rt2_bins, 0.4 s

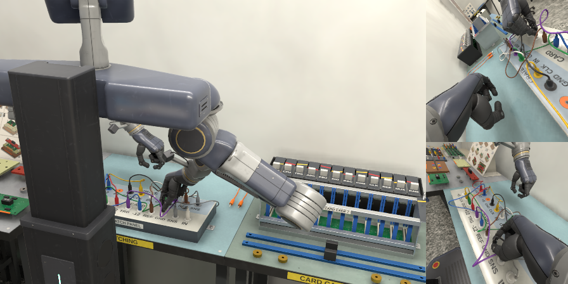R 265 -44 73, -31 31 -90, 77 63 -5, 0, tips 14 38 123, 17 57 125, 7 45 63, -10 43 56, -22 42 51. L 468 91 74, 0 -1 -100, 0 100 -1, 5, tips 17 -33 106, 18 -62 108, 6 -43 74, -10 -40 66, -21 -39 59. Base. Camera -829 -551 787, 88 28 -39, 31 -95 1

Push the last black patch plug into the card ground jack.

0 128 128 123 128 128 128 255 130 134 125 130 123 124 128 128 128 128 128 128 128 128 128 128 128 128 128 128 128 243 128 128 128 128 128 128 128 128 128 128 128 128 128 128 128 128 128 128
